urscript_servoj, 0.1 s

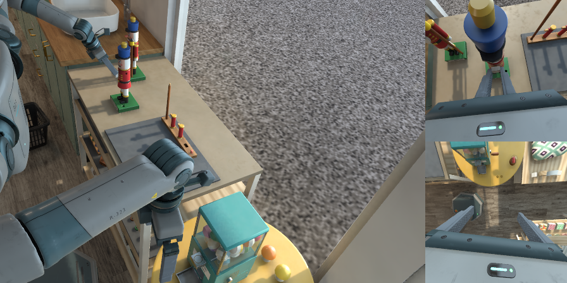R joints 3 116 8 117 118 -88 27, 409 -494 483, 0 0 -100, 0 -100 0, 128. L joints 65 101 -89 119 60 -43 45, 459 621 216, 49 10 -86, 21 -98 1, 23. Torso joints 896. Base. Camera 284 -872 1168, 35 66 -67, 93 -33 16
servoj([0.0502, 2.0169, 0.1346, 2.0374, 2.0520, -1.5292, 0.4761]) # right
rq_move(0) # right
servoj([1.1430, 1.7625, -1.5514, 2.0732, 1.0533, -0.7520, 0.7797]) # left
rq_move(209) # left
set_torso([0.896])
set_base([0.000, 0.000, 0.0000])

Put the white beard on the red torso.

servoj([1.1423, 1.7603, -1.5513, 2.0692, 1.0552, -0.7507, 0.7773]) # left
rq_move(229) # left
set_base([0.000, 0.000, -0.0001])
